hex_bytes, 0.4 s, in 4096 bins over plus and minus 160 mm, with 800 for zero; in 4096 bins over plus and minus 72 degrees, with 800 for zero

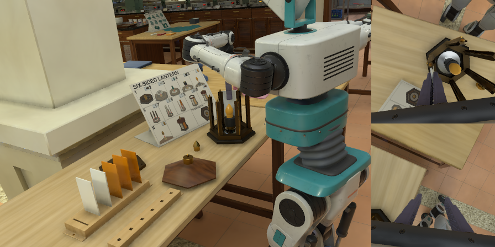R 458 529 1592, 0 100 0, 95 0 -32, 62. L 139 521 1524, 0 100 0, -16 0 -99, 3. Base. Camera 1502, -4 38 92, 99 11 0

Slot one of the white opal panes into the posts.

80080080080080080084D7F77FD82D800800800DC0800800800
